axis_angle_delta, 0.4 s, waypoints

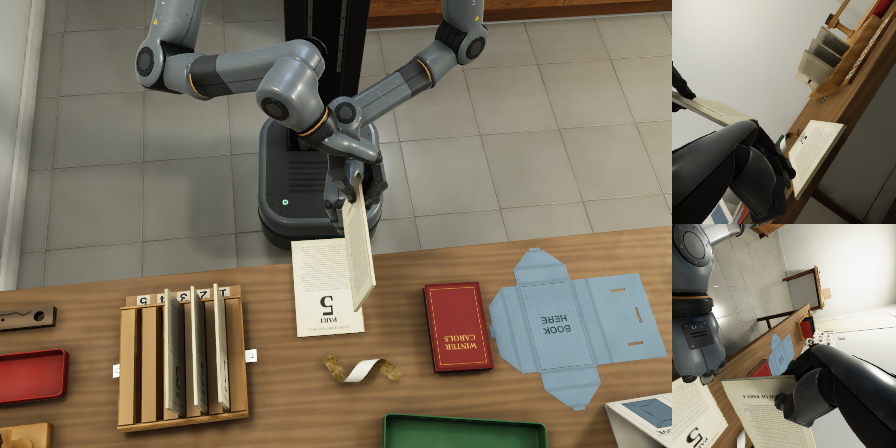R 561 22 1106, 59 7 -80, -19 98 -6, 0, tips 18 43 121, 25 59 124, 6 58 124, -14 58 121. L 530 17 901, 56 21 -80, -83 20 -53, 0, tips 23 -43 81, 23 -44 123, 6 -44 75, -13 -40 67. Base. Camera 1006 -71 1975, -41 6 -91, 3 100 5

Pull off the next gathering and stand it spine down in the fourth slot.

right position: 4.4 -8.9 1.5; rotation: 0.72 -0.59 0.37 0.8; thumb: 0.4 2.9 -1.7; index: -0.2 -2.0 -0.9; middle: 0.0 -1.0 -0.5; ring: 0.0 -0.6 -0.2
left position: -3.7 1.7 0.3; rotation: -0.95 0.30 0.07 11.9; thumb: 0.1 0.0 -0.1; index: 0.0 -0.3 0.1; middle: 0.0 0.0 0.0; ring: 0.0 0.0 0.0
base: 0.0 0.0 0.0
